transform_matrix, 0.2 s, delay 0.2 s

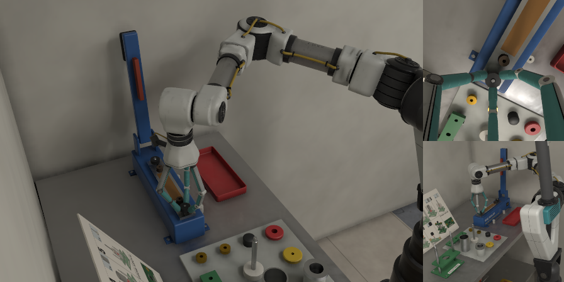R 608 -279 99, -1 0 -100, -100 1 1, 21, tips 0 -18 199, 14 9 199, -15 8 199. Base. Camera 916 564 918, -34 -75 -57, -91 42 -1
matrix: -0.010 -1.000 -0.008 0.608 -1.000 0.010 0.002 -0.279 -0.002 0.008 -1.000 0.099; gripper: 0.021; thumb: 0.000 -0.018 0.199; index: 0.014 0.009 0.199; middle: -0.015 0.008 0.199
base: 0.000 0.000 0.000

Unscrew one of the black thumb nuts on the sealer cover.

matrix: -0.010 -1.000 -0.008 0.608 -1.000 0.010 0.002 -0.279 -0.001 0.008 -1.000 0.099; gripper: 0.032; thumb: 0.000 -0.023 0.199; index: 0.018 0.011 0.200; middle: -0.020 0.010 0.200
